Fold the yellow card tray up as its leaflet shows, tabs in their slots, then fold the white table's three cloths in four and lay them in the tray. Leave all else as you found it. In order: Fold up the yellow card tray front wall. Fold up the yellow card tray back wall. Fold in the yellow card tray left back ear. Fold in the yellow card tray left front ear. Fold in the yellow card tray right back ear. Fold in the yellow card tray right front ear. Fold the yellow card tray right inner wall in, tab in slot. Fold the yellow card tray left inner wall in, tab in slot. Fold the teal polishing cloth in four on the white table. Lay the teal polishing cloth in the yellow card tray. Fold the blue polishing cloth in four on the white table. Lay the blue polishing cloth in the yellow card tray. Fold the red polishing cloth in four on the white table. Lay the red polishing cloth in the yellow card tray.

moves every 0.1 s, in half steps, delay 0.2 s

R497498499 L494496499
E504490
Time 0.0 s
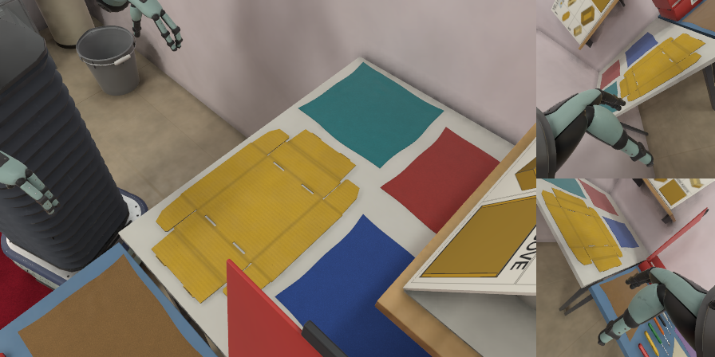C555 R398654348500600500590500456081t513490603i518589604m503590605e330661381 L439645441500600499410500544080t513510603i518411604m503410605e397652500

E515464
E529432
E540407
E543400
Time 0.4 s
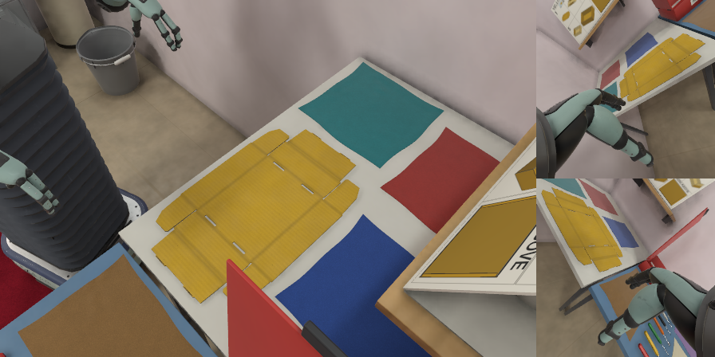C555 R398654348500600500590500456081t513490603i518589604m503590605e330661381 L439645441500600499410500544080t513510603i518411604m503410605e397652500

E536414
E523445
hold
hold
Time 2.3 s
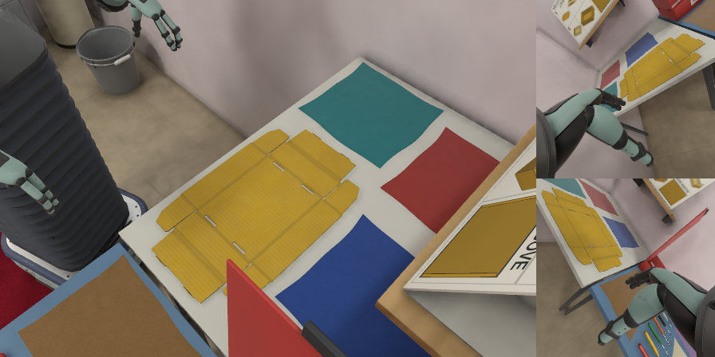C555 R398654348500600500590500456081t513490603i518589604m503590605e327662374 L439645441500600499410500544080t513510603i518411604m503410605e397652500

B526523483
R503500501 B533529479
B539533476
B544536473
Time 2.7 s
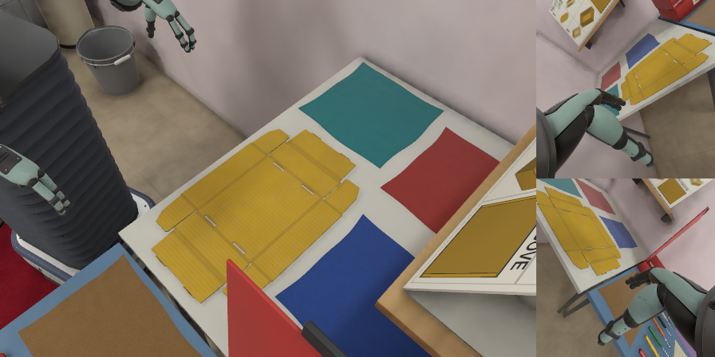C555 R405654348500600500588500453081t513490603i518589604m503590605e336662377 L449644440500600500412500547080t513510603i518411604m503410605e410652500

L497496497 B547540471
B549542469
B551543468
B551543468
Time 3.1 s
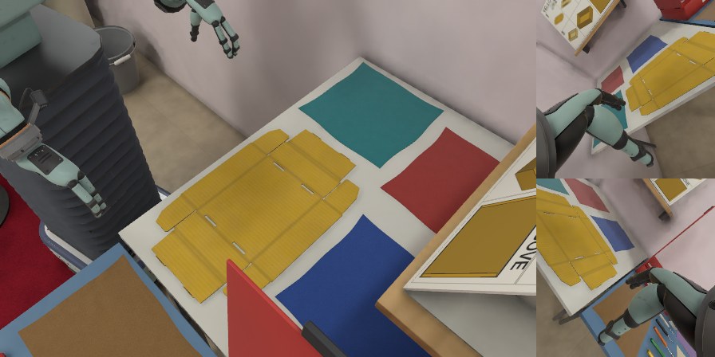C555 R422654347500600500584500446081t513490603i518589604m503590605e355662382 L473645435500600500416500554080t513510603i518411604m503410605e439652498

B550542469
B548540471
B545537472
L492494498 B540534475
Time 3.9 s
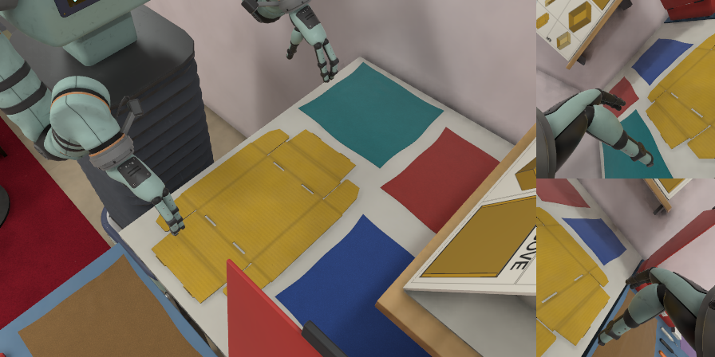C555 R456654340500600500573500432081t513490603i518589604m503590605e397662387 L521644418500600500427500568080t513510603i518411604m503410605e499652487

B507505496
hold
hold
hold
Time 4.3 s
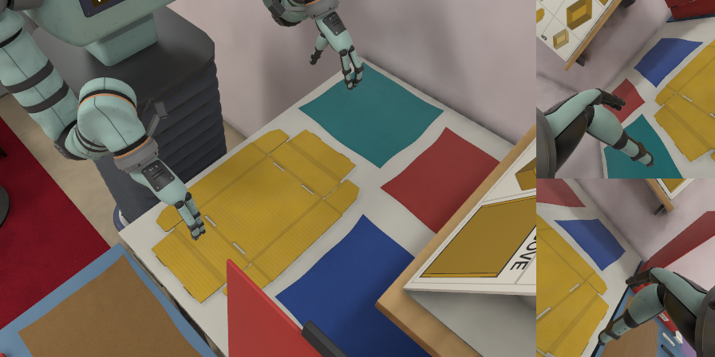C555 R463654339499600500571500430081t513490603i518589604m503590605e404661387 L531645415499600500428500570080t513510603i518411604m503410605e510652484

hold
hold
hold
hold
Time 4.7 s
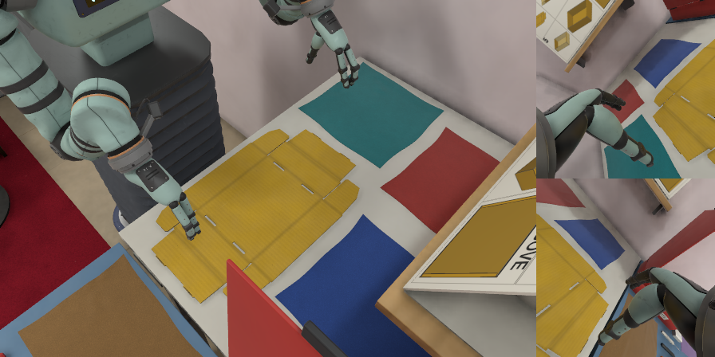C555 R462654339500600500571500430081t513490603i518589604m503590605e404661386 L529644415500600500428500570080t513510603i518411604m503410605e509652484

hold
hold
E500501
E498514
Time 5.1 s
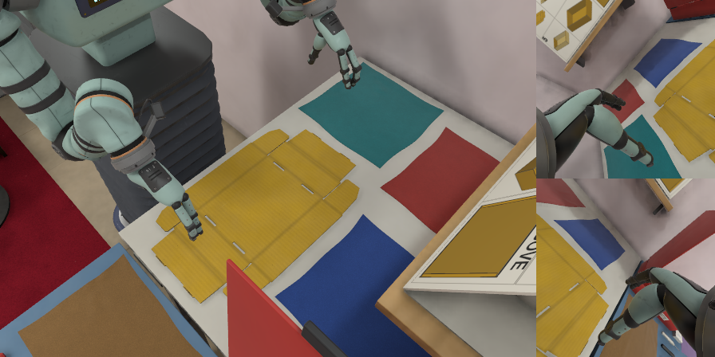C555 R462654339500600500571500430081t513490603i518589604m503590605e404661386 L530644415500600500428500570080t513510603i518411604m503410605e509652484

E494542
E488575
E484601
E483611
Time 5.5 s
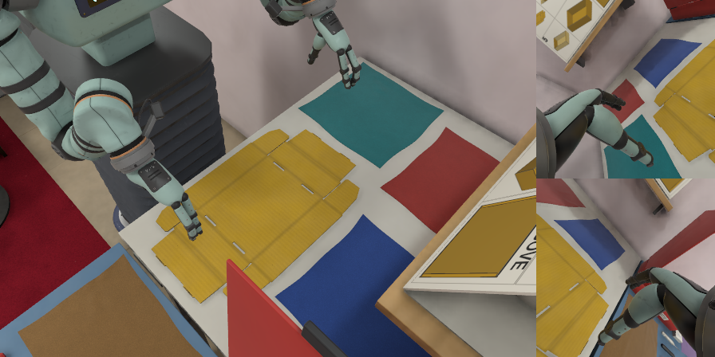C555 R462654339500600500571500430081t513490603i518589604m503590605e404661386 L530645415500600500428500570080t513510603i518411604m503410605e509652484

E485602
E489574
hold
hold
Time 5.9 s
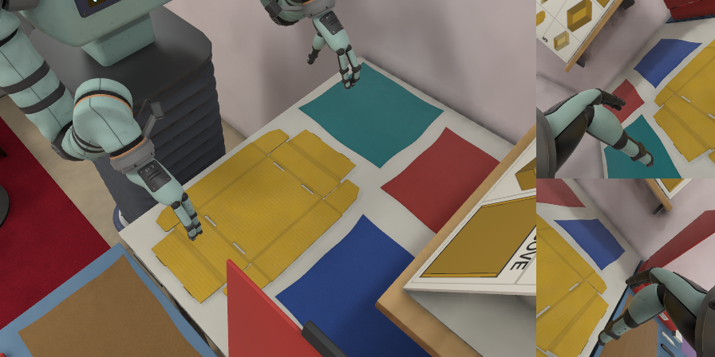C555 R462654339500600500571500430081t513490603i518589604m503590605e404661386 L530644415500600500428500570080t513510603i518411604m503410605e509652484

hold
hold
hold
hold
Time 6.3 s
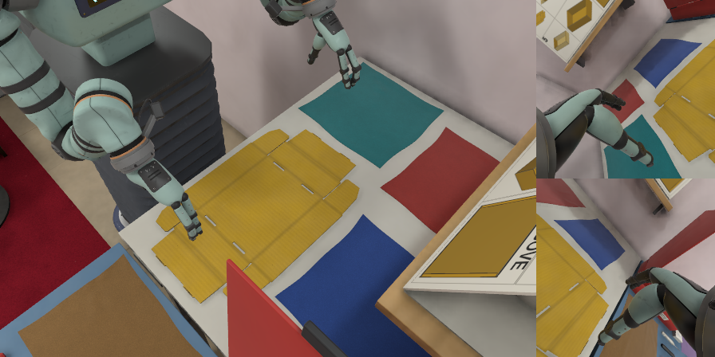C555 R462654339500600500571500430081t513490603i518589604m503590605e404661386 L530644415500600500428500570080t513510603i518411604m503410605e509652484

hold
Rm500499500
Ri498500500m500487500
Ri497500500m500460488
Ri496500500m501454471
Ri497500500m502465461
Rm502485469
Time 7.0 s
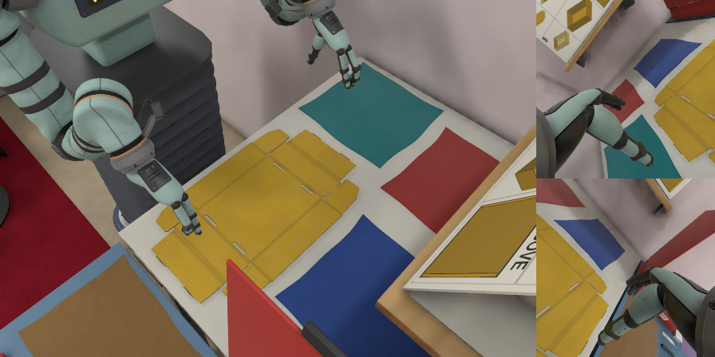C555 R462654339500600500571500430073t513490603i516589604m503561600e404661386 L530644415500600500428500570080t513510603i518411604m503410605e509652484

Ri499500500
hold
hold
R497508517499500499500t500503501i500497501e473506495 L489510486500512500500t500497501i500502501m500501500
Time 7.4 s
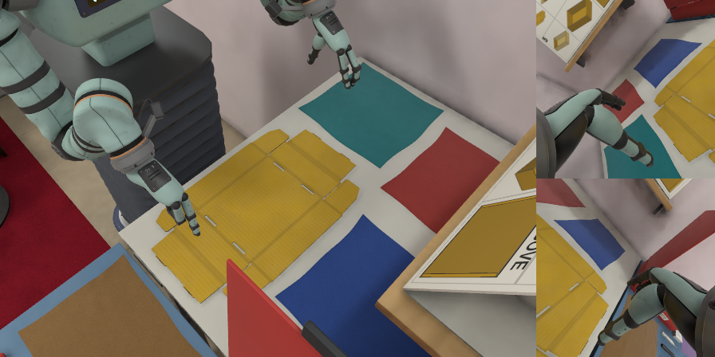C555 R462654339500600500571500430061t513490603i513589604m505537563e404661386 L530644415500600500428500570080t513510603i518411604m503410605e509652484

R495518532496500496500t500513503i500487503m500500498e446512491 L478524471500524500500t500489503i500507502m500504501
R492520535496500496500t500504501i500496501m500499500e439512489 L474530467500526500500t500499500i500502500m500501500
R491522537497500494500t500512502i500489502m500500499e441508488 L475530466499528499500t500487502i500509502m500506500
R494522537497500494500t500499499i500502499m500500501e441504485 L475530466499528499500t500501500i500501500m500501500
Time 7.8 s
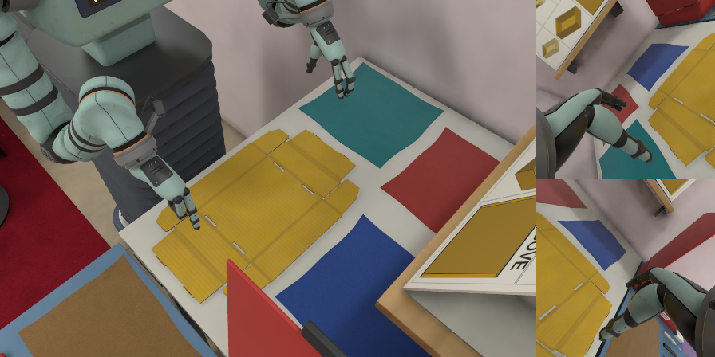C555 R462657343501600498571497430050t513496605i513581606m505537562e398663385 L527649411500600500437500578078t513505605i518415606m503412606e508653484

R494522537497500497500t500505501i500495501m500500499e445500481 L476530467500528500500t500499500i500502500m500504500
R494522537497500497500t500517500i500483500m500500498e451498481 L476530467499528501500t500497500i500503500
R495522538497500494500t500499498i500499496m500500501e458500494 L476530467499528501500t500483501i500511501m500506500
R495520538497500494500t500496495i500504494m500500501 L476530467500528500500t500500499i500501500m500503500
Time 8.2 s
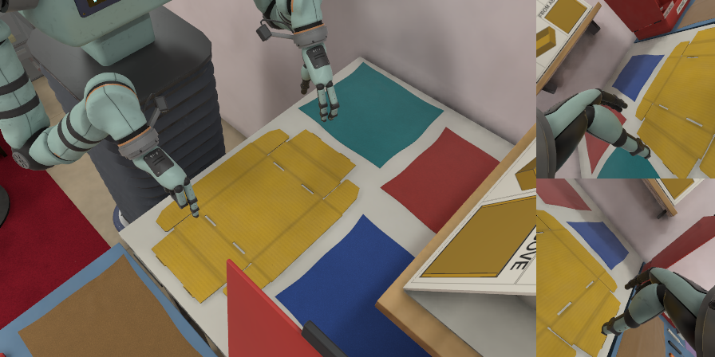C555 R461662351504600495571493430044t513501606i513578607m505537562e386664382 L522656403500600500455500589072t513502605i518419606m503416606e506654484

R494522537499500496500t500498498i500504499m500500501 L475530469500528500500t500499500i500501500m500502500
R494522537497500497500t501516499i501486499m500500498 L475530469497526500500t500487499i500509500m500506500
R494520537496500496500t500499497i500499494m500500501 L476528467497526500500t500502499i500500499m500504500
R494520537497500494500t500496493m500500501 L476528467500528500500i500499499m500503500
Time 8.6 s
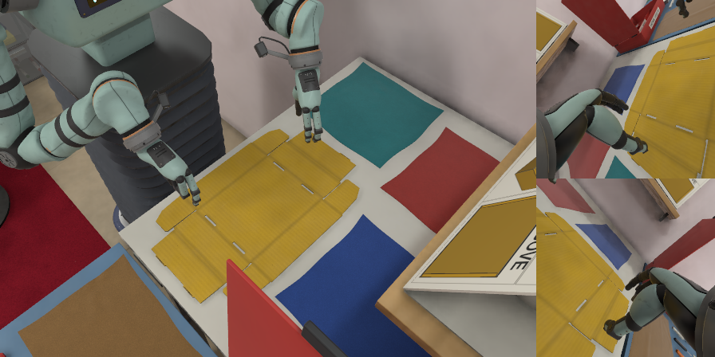C555 R460668359508599492570489430039t513504603i513574604m505537562e377664383 L517663396500600501475499597061t513496606i518423606m504420606e505655482

R495522538497500494500i499507493 L476530467500526500500t500502499i500499499m500503499
R495522538496500496500t499499493i499500494 L479530473500522500500t501483498i500511499m500508499
R495522535496500496500t500504493i500497495 L482528481499518501500t500500499i500501500m500502500
R495520527497500497500t500508498i501494499m500500499 L483526486497516500500
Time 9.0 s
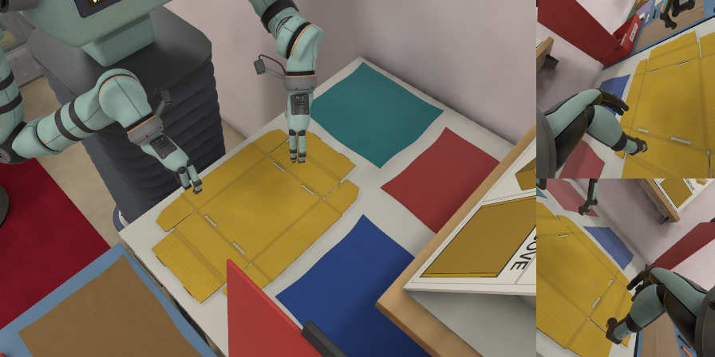C555 R459673367511599489570484430037t513505597i513572596m505537562e371664386 L512671388500600501495499600054t513493605i518427606m504425605e505655478

R494518520497500497500t501514498i502488498m500500497 L482528487499516499500t499507500i500497500m500500501
R497518517497500497500t500501498i500500499m499500500e483494491 L483528486500516500500t500504500i500499500m500499500
R498518516497498497500t500503497i500496497m500500499e486494491 L483528486500516500500t500501500m500501500
R497518514497498497500t499495498i499505499m500500502e486496497 L483528486500516500500t500499500
